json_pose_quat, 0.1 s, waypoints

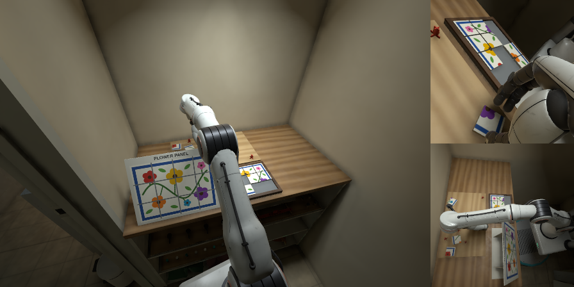R 631 -105 918, 0 0 -100, -96 -27 0, 46, tips 21 32 176, 34 100 178, 9 100 178, -14 57 94, -30 55 85. Base. Camera 22 123 1517, 72 -30 -62, -39 -92 0
{"arm": {"position": [0.631, -0.105, 0.918], "rotation": [0.000, 0.796, -0.605, 0.001], "gripper": 0.046, "thumb": [0.021, 0.032, 0.176], "index": [0.034, 0.100, 0.178], "middle": [0.009, 0.100, 0.178], "ring": [-0.014, 0.057, 0.094], "little": [-0.030, 0.055, 0.085]}, "base": [0.000, 0.000, 0.000]}

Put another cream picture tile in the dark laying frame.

{"arm": {"position": [0.626, -0.103, 0.908], "thumb": [0.021, 0.033, 0.177], "index": [0.034, 0.099, 0.178], "middle": [0.009, 0.099, 0.178], "ring": [-0.014, 0.058, 0.093]}, "base": [0.001, 0.000, 0.000]}
